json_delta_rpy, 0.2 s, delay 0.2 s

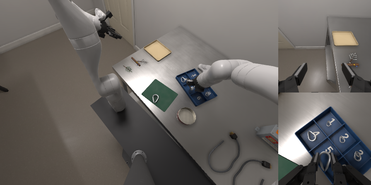R 468 73 71, 29 19 -94, 55 -84 0, 29. L 340 656 167, 72 -13 -68, -12 -99 6, 85. Camera -14 45 685, 29 32 -90, 74 -68 0

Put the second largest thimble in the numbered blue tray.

{"right": {"position": {"x": 0.5, "y": -0.2, "z": -0.3}, "grip": 0.00}}
